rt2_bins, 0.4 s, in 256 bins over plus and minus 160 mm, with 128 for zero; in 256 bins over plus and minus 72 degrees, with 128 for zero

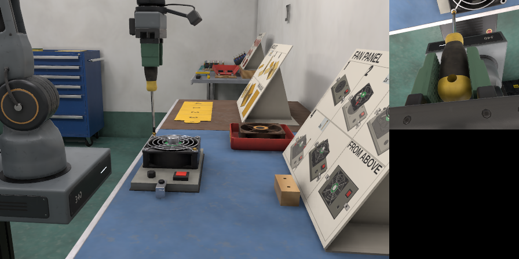R 335 55 236, 0 0 -100, 0 -100 0, 31. Base. Camera 503 -768 288, -8 97 -25, 100 9 1

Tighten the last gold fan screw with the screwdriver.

0 128 128 132 128 129 128 196 128 128 128
